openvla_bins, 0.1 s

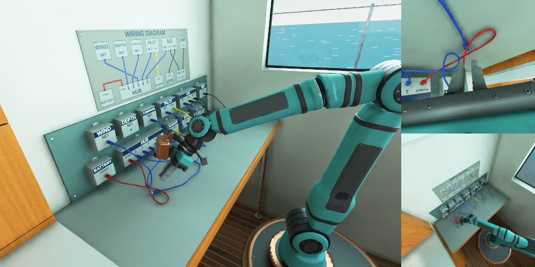R -135 154 750, -64 76 12, 33 41 -85, 14. Camera 531, -4 -90 -44

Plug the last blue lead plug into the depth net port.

128 136 132 128 127 128 32
